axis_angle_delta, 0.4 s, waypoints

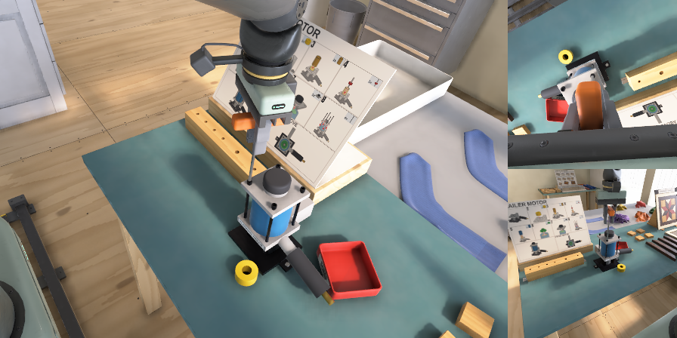R 503 -23 1097, 0 0 -100, 33 94 0, 19. Camera 200 -342 1474, 49 51 -71, 78 -62 9

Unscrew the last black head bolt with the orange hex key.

position: -0.1 0.0 -0.1; rotation: 0.00 0.00 -1.00 53.4; gripper: 0.0
